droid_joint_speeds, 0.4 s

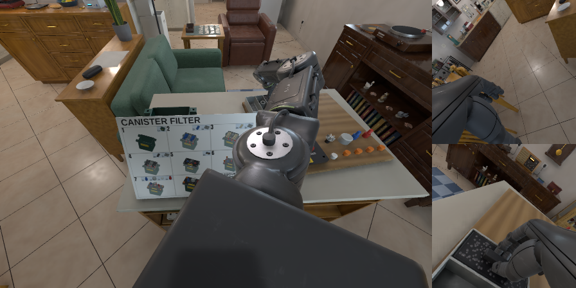R joints 76 95 -116 49 76 -64 114, 139 -833 890, 4 -11 -99, -81 -58 3, 7, tips 12 29 105, 20 48 106, 5 49 105, -9 35 47, -18 35 43. L joints -19 135 38 104 109 -59 44, 514 242 1244, 0 0 -100, -100 0 0, 81, tips 13 10 103, 18 -89 104, 3 -90 105, -11 -90 102, -24 -88 86. Torso joints 740. Base. Head -63 52. Camera 86 -69 1404, 28 -55 -78, -89 -45 0

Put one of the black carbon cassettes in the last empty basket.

[-0.05, -0.05, -0.06, -0.05, 0.09, 0.06, 0.00, 1.00, 0.000, 0.000, 0.000, 0.000, 0.000, 0.000, 0.000, 0.000, 0.000, 0.000, 0.000, 0.000, 0.000, 0.000, 0.000, 0.00, 0.00, 0.00, 0.00, 0.00, 0.00, 0.00, 0.00, 0.000, 0.000, 0.000, 0.000, 0.000, 0.000, 0.000, 0.000, 0.000, 0.000, 0.000, 0.000, 0.000, 0.000, 0.000, 0.000, 0.000, 0.000, 0.000, 0.00, 0.00]
